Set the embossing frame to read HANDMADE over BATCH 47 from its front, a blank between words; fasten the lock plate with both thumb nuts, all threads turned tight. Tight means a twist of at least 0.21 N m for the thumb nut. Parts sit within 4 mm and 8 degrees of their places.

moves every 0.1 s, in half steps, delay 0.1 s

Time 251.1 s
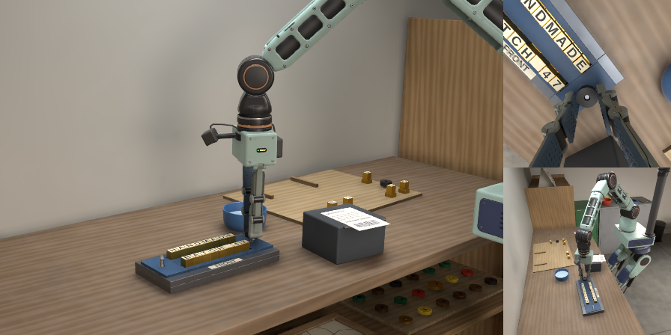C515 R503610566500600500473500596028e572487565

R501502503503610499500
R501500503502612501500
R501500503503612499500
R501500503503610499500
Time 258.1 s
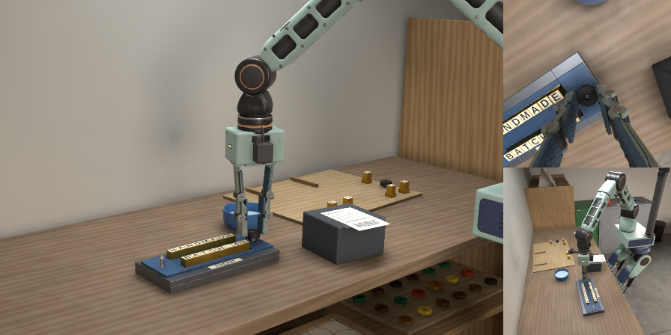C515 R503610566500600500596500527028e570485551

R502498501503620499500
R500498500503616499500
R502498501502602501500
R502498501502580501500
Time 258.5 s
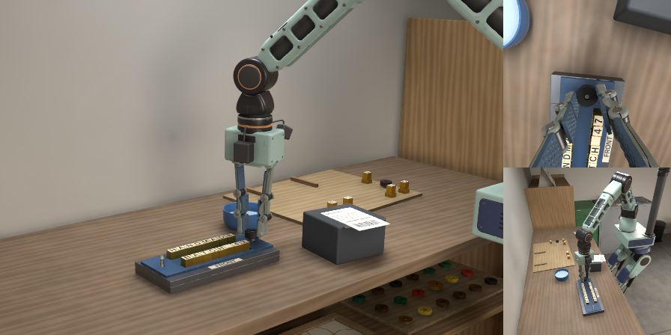C515 R503610565500600500582500443028e568486543

R502498501501540498500
hold
R502498501502500501500
hold
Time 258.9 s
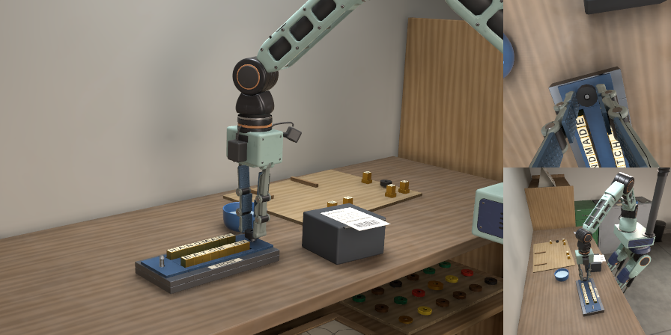C515 R503610565500600500564500423028e567487539

hold
R502498501500500500510
R502498501500500500506
R500498500
hold
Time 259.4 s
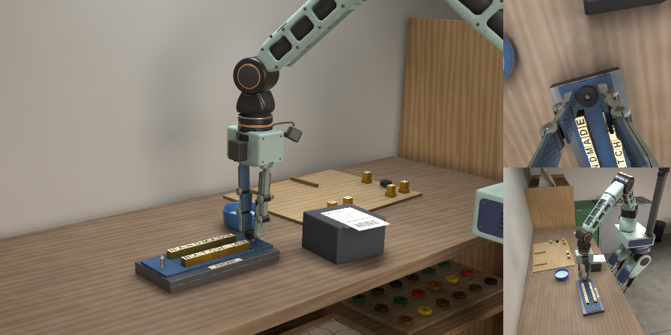C515 R503610566500600500563500423034e568487540

R500500500501484498500
R500498500501450498500
R500496500500418500500
R500498500500398500500
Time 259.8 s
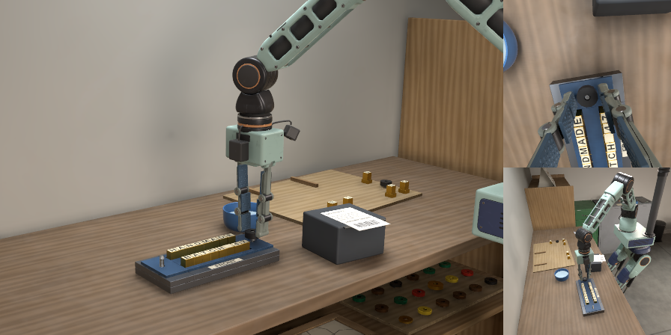C515 R503610566501600500576500435034e568486541

R500500500500386500500
R500500500498382499500
R500500500498382499500
R500500500500384500500
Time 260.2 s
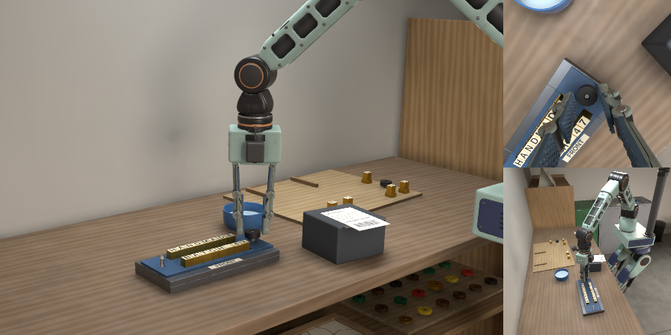C515 R503609566500600500599500513034e569485548

R500500500500384500500
R500500500498384499500
R500502500498380499500
R500500500498382499500
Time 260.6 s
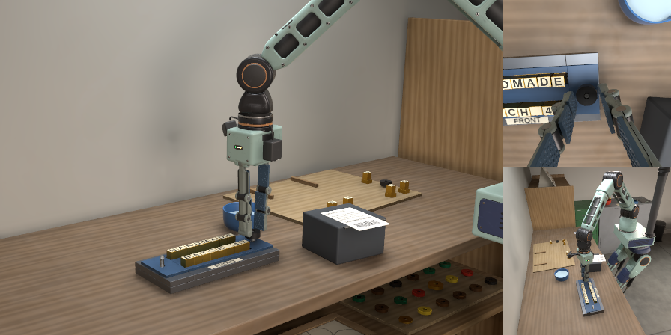C515 R503609566500600500553500585034e571485557

R500500500500380500500
R500500500500382500500
R500502500498382499500
R500500500498382499500
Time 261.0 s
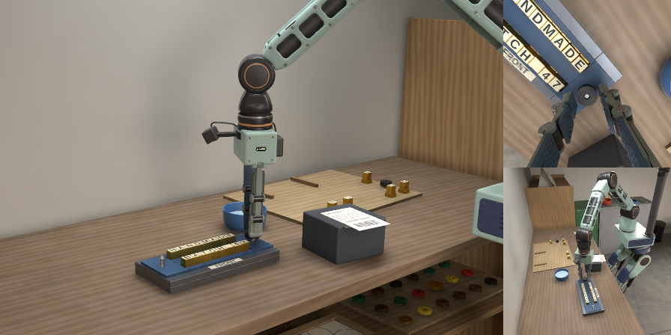C515 R503609566500600501466500594034e572486565

R500500500500384500500e508514545
R502500501500382500500
R500502500500380500500
R500500500498380499500
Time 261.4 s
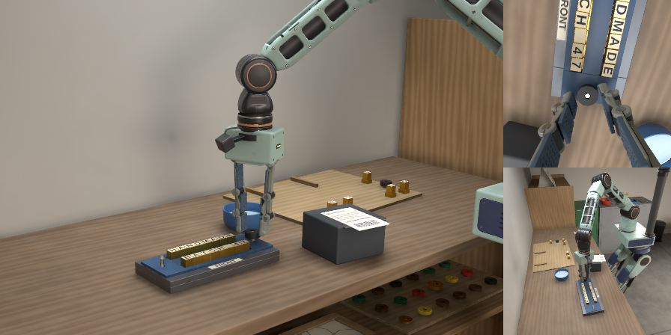C515 R503609566500600500406500533034e574489575

R500502500498388499500
R499504502499398502500
R500504500499422502485
R501502498500460500500
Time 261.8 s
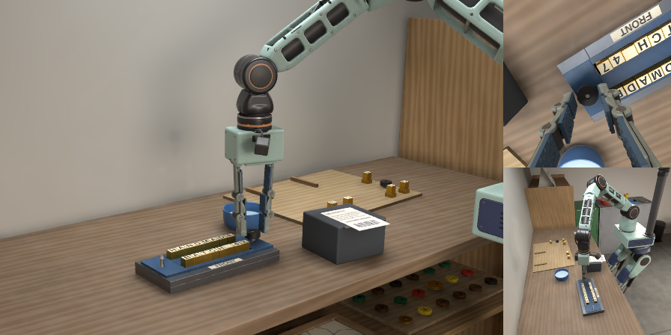C515 R503610566500600500413500451034e575493582

hold
hold
R502500501500500500500
hold
